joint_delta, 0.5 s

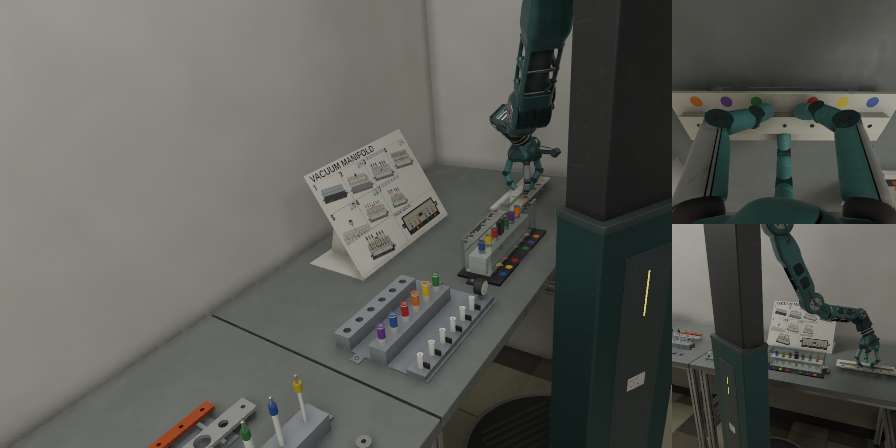R joints 25 21 59 -40 -66 -102, 443 -244 42, 0 0 -100, 2 100 0, 31, tips 0 -23 151, 20 11 150, -23 13 151. Torso joints 828. Base. Camera -742 759 674, 87 -28 -41, -37 -92 -15

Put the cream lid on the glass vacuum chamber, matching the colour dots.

R493482622521414436484t500506497i492495496m513493495 B500500500
